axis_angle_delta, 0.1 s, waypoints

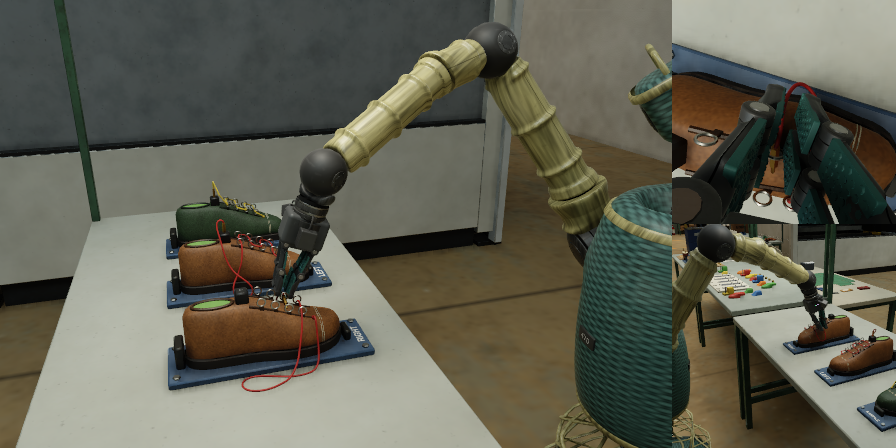R 809 -20 939, 35 4 -94, -92 -15 -35, 12. Camera 767 969 1426, -6 -94 -35, -100 7 -1

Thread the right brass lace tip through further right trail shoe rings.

position: -1.1 0.6 2.1; rotation: -0.95 -0.14 -0.26 8.5; gripper: 1.8
